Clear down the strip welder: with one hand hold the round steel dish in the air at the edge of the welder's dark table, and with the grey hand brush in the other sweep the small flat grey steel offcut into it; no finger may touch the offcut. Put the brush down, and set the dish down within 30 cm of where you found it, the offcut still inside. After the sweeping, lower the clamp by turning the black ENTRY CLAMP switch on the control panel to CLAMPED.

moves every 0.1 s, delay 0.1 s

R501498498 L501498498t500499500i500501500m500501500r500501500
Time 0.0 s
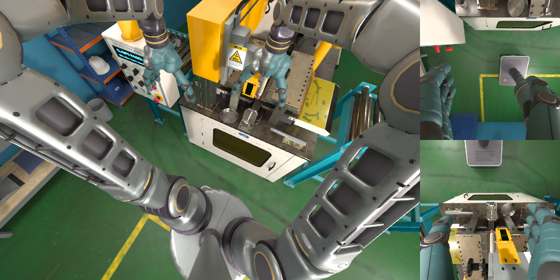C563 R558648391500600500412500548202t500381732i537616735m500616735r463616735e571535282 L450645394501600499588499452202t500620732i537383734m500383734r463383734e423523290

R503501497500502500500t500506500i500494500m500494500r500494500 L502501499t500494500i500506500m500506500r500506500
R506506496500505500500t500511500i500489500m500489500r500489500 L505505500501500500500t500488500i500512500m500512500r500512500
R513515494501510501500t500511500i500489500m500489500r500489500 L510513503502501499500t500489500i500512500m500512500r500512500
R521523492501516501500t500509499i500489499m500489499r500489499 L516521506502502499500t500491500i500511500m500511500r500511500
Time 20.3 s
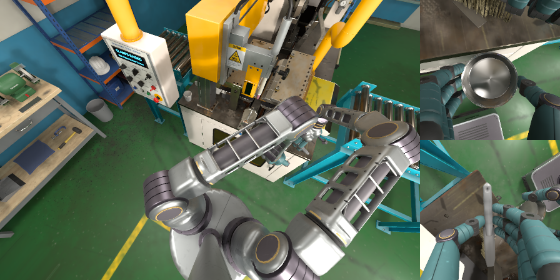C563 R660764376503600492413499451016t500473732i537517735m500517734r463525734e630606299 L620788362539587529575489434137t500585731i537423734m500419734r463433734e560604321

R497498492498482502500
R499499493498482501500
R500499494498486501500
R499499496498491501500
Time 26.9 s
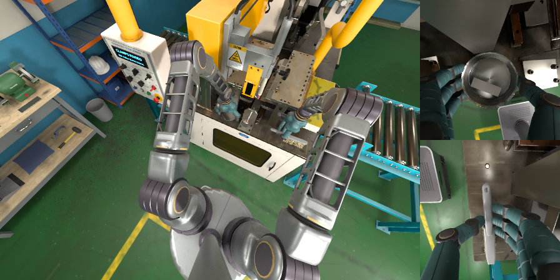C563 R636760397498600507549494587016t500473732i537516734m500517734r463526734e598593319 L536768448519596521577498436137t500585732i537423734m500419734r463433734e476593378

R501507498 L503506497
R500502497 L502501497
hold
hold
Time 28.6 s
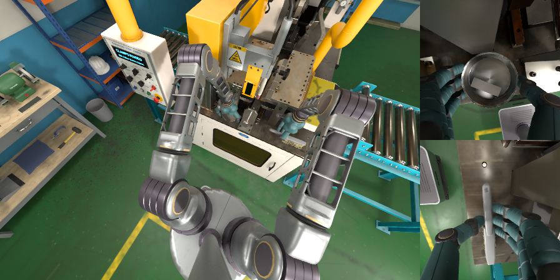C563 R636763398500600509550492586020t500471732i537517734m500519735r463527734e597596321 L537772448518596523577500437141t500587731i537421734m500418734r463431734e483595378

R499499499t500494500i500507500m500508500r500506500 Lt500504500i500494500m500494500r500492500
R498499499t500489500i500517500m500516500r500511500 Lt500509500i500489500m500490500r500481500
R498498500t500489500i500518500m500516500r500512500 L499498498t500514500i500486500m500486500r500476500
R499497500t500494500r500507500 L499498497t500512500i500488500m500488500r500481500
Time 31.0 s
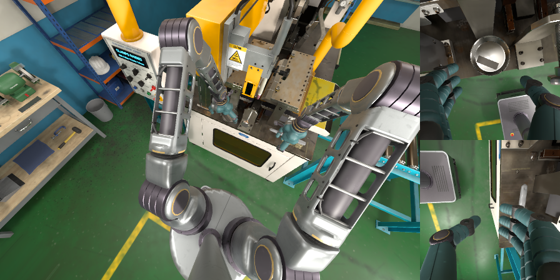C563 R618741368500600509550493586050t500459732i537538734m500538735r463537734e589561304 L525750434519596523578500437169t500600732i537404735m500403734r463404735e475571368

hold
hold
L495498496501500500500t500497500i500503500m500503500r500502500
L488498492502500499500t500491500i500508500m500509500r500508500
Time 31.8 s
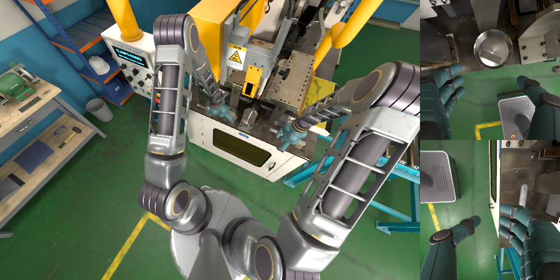C563 R618741368500600508550493587050t500459732i537538734m500538735r463537734e589561304 L516750430522594526578499438147t500590732i537415734m500415734r463414735e470567366

R500498499 L438498466505496492500t500494500i500512500m500513500r500512500e457495498
L436498465505496492500t500492500i500512500m500512500r500512500e449499499
L436499465505496492500t500490500i500512500m500512500r500512500e443504499
L436499464505496492500t500489500i500512500m500512500r500512500e440508498
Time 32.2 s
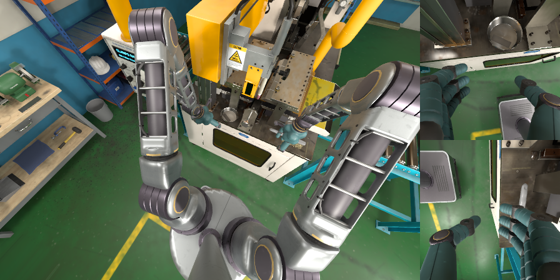C563 R619741368500600508550493587050t500459732i537538734m500538735r463537734e590562304 L492749418530589536582496442124t500584732i537430734m500431734r463429735e455563364

L436498465504496491500t500489500i500512500m500512500r500512500e437511496
L436497467504496491500t500490500i500512500m500512500r500512500e439513494
L437495471505495490500t500489500i500512500m500512500r500512500e444515493
L438491474506495489500t500488500i500512500m500512500r500512500e445516490
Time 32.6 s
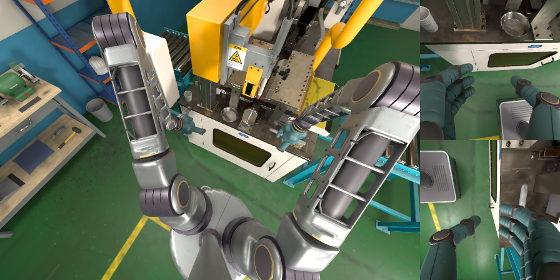C563 R619741368500600508550493587050t500459732i537538734m500538735r463537734e590562304 L465749405537581545584491447098t500571732i537445735m500445734r463444735e431566362

L438487479506495488500t500488500i500512500m500512500r500512500e444515485
L437483484506494487500t500488500i500512500m500512500r500512500e446515482
L438479490507493485500t500488500i500512500m500512500r500512500e451515482
L440475496507493484500t500488500i500512500m500511500r500512500
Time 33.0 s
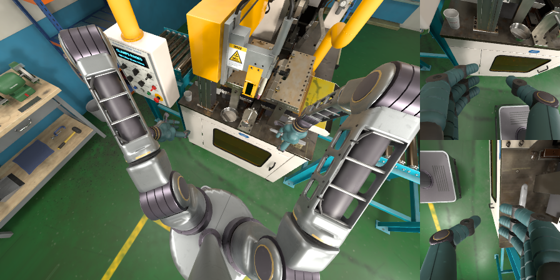C563 R619741368500600508550493587050t500459732i537538734m500538735r463537734e590562304 L440743397546570555586481452069t500558732i537459735m500460734r463459735e408571356

L444472502507493484500t500488500i500505500m500505500r500505500
L447468508508493484500t500488500i500504500m500504500r500505500
R501499498 L451466512508492484500t500488500i500502500
L455465515508492484500t500488500
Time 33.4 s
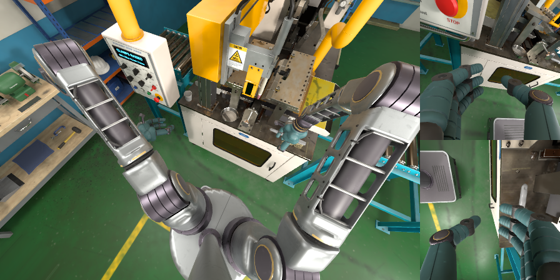C563 R619740368500600508550493587050t500459732i537538734m500538735r463537734e591562304 L417731399553553566584466458046t500544732i537469735m500470734r463469735e393576348

L459464519508492484500t500497499i500503499m500503499r500503499
L460463521508492483500t500499500i500501500m500501500r500501500
L461462523508492483500t500499500m500499500
L462462523509492484500t500492498i500502499m500502499r500503499
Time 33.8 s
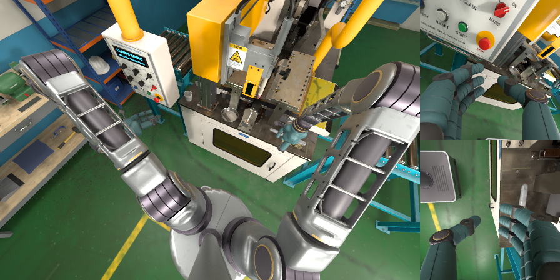C563 R620741368500600508550493587050t500459732i537538734m500538735r463537734e591562304 L400716407556534575579450463035t500536732i537472734m500472734r463472734e384580343

R500498499 L463462523509492484500t500499500i500499500m500499500r500499500
L463462522508492484500t500499500i500501500r500499500
L466465520508492485500t500497499i500502500m500502500r500502500
L472470517507493488500t500501500i500499500m500499500r500499500
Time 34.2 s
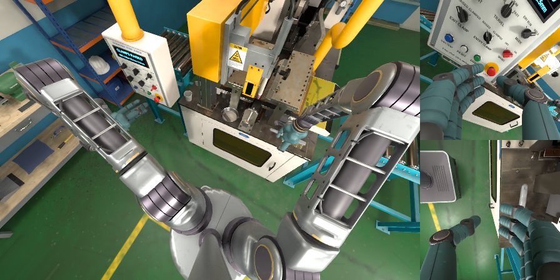C563 R620740368500600508550493587050t500459732i537538734m500538735r463537734e591562304 L385700417554514583569436465032t500533731i537472734m500472734r463472734e378584340

L480479512505494491500t500497500i500501500m500501500r500502500
L488485508504495494500t500501501i500498500m500498500r500498500
L494492503i500500501m500500501r500499500
Lt500500501i500499501m500499501
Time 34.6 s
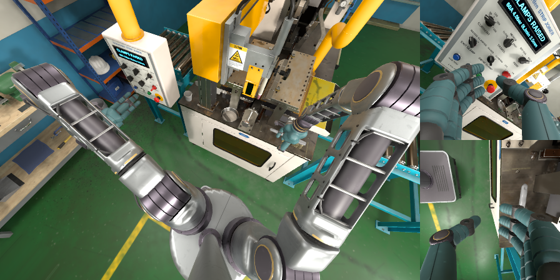C563 R620740368500600508550493587050t500459732i537538734m500538735r463537734e591562304 L376691423550501587562430465030t500531731i537472734m500472734r463473734e375586338

hold
hold
L502498503
L505497508
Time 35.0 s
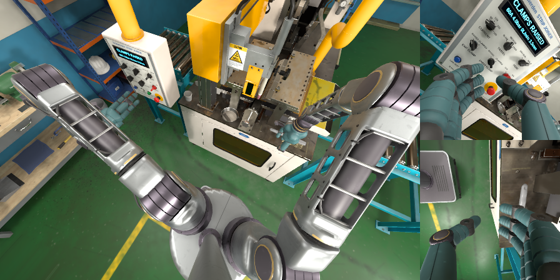C563 R620740368500600508550493587050t500459732i537538734m500538735r463537734e591562304 L375690423549500587562430466032t500531732i537471735m500471735r463472734e375587338

L510495517
L513494524
L515493528500499500500
L516494528
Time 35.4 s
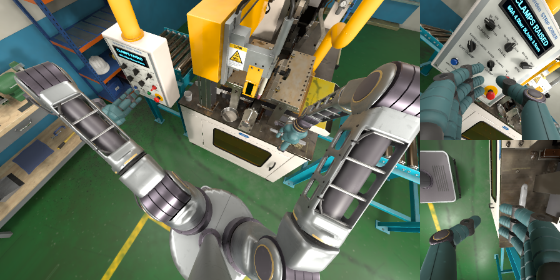C563 R620740368500600508550493587050t500459732i537538734m500538735r463537734e591562304 L378689430549500587562429465031t500531732i537471735m500471735r463472734e377586340

L514495524
L511496518
L507497512
L505498508
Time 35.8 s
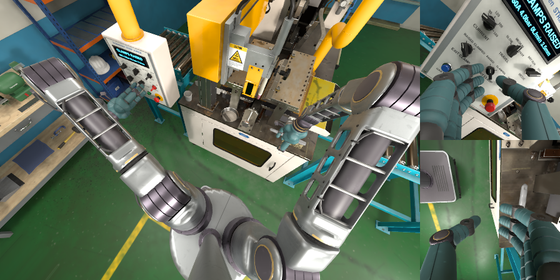C563 R620741368500600508550493587050t500459732i537538734m500538735r463537734e591562304 L384688441549500587562429465031t500531732i537471735m500471735r463472734e380585343

L504498503
hold
hold
hold
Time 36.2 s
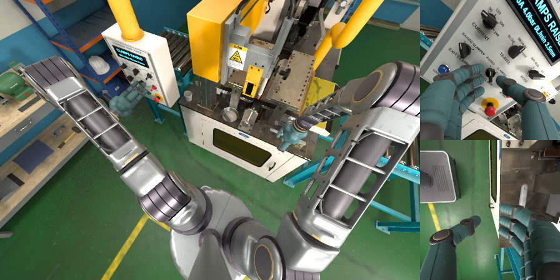C563 R620740368500600508550493587050t500459732i537538734m500538735r463537734e591561304 L385688444548500588562429466031t500531732i537471735m500471735r463472734e381585344

hold
L500498499
Lt500495500i500506500m500506500r500504501
L501498499
Lt500495500i500506500m500506500r500505500
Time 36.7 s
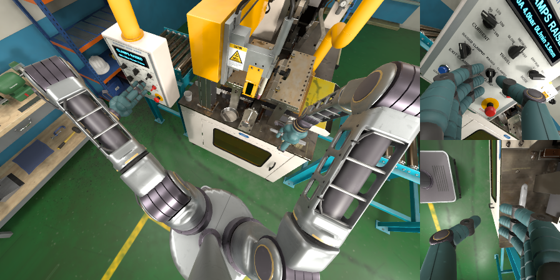C563 R620740368500600508550493587050t500459732i537538734m500538735r463537734e591562304 L385688444548500588562429466031t500531732i537472735m500471735r463472734e381585344

L502497499t500495500i500506500m500506500r500506500
L501497500t500495500i500506500m500506500r500506500
L501498500t500495500i500506500m500506500r500506500
Lt500495500i500506500m500506500r500506500
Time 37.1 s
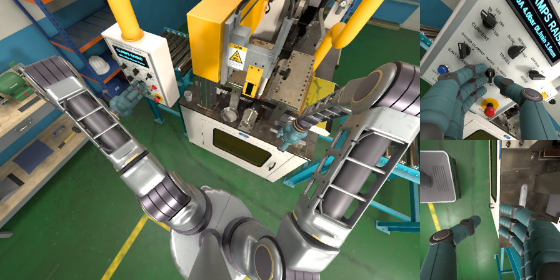C563 R620740368500600508550493587050t500459732i537538734m500538735r463537734e591562304 L386688444548500588562429466015t500524732i537481735m500480735r463479735e381585344

L501498499t500495500i500506500m500506500r500506500
L501497500t500499500i500506500m500506500r500506500
Li500502499m500501499r500506499
L502497500501500501500t500495498i500503498m500504498r500502499
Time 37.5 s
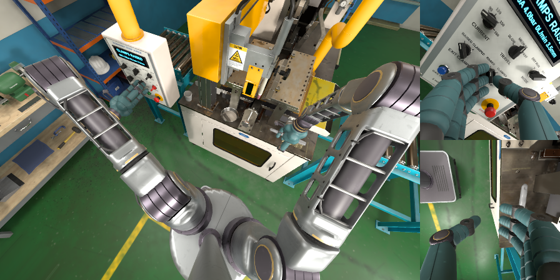C563 R620740368500600508550493587050t500459732i537538734m500538735r463537734e591562304 L386688445548500588562429466007t500520732i537486736m500485736r463486735e381585344

L502497500503500504500t500486495i500507497m500507497r500504498
L501498500506500509500t500479491i500511496m500511496r500507496
L500499500509500516500t500479490i500512495m500513495r500508496
L499499501511500521500t500480491m500514495
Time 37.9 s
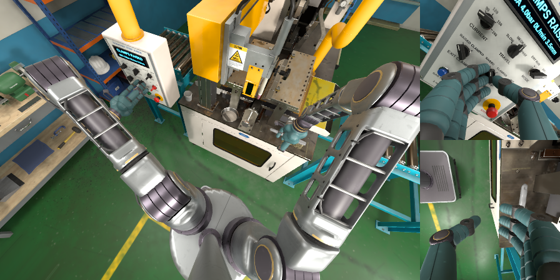C563 R620740368500600508550493587050t500459732i537538734m500538735r463537734e591562304 L386688445548499588566434464005t500518732i537487735m500485735r463492733e382586345

L498499500513500524500m500515494
L498499500514500525500
L498498500514500526500e504506508
L498498500514500525500
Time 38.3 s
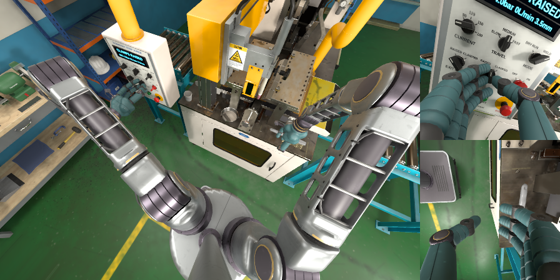C563 R620740368500600508550493587050t500459732i537538734m500538735r463537734e591562304 L385689445548500588583467455004t500517731i537489734m500485735r463497730e382586346

L498498501514500525500
L498498500514500525500
L498497500513500525500
L498497500513500525500
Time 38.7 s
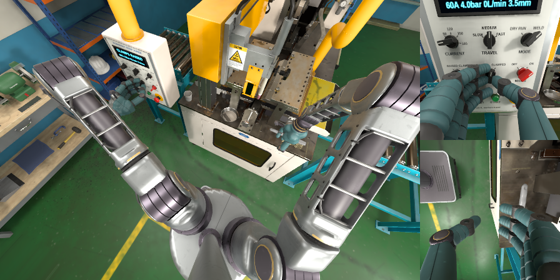C563 R620741368500600508550493587050t500459732i537538734m500538735r463537734e591562304 L384689446548500588588509453004t500517731i537489734m500485735r463497730e384587348

L498497500513500525500
L499497500513500524500
L499496500512500522500
L499497500510501518500
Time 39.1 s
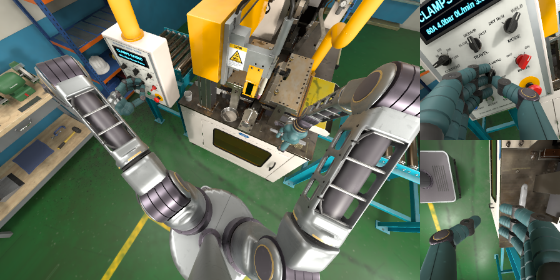C563 R620741368500600508550493587050t500459732i537538734m500538735r463537734e591562304 L382688447547500588577548458004t500517731i537489734m500485735r463497730e385587349

L500497499507501512500
L500497499504500506500
hold
L501498499500500501500
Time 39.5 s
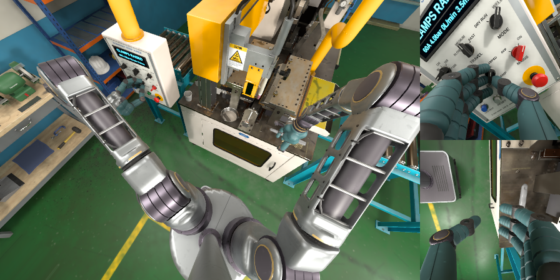C563 R620741368500600508550493587050t500459732i537538734m500538735r463537734e591562304 L382688447548499588566566465004t500517731i537488734m500485735r463497730e385588349

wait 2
Lt500491496i500506498m500508497
L500498498t500499500i500501500m500501500
Lt500501500i500499500m500499500r500499500
L500498497t500501500i500498500m500498500r500498500
